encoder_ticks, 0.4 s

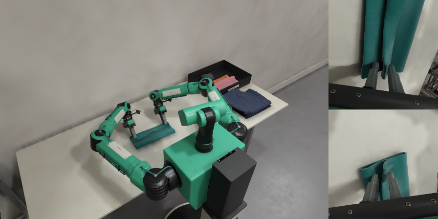R joints 97 22 -115 71 -49 96 -44, 589 -140 889, -59 4 -81, -80 5 59, 20. L joints 91 17 -104 66 121 -104 -45, 600 104 889, -58 4 -81, -81 5 58, 20. Torso joints 574. Base. Camera -417 508 2039, 64 -41 -65, -56 -83 -3
3153,2303,743,2860,1485,3142,1549,20,3084,2247,867,2799,3424,869,1534,20,574,0,0,2048

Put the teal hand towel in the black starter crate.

3173,2310,740,2882,1434,3085,1556,23,3107,2256,858,2826,3381,932,1536,23,575,0,0,2048
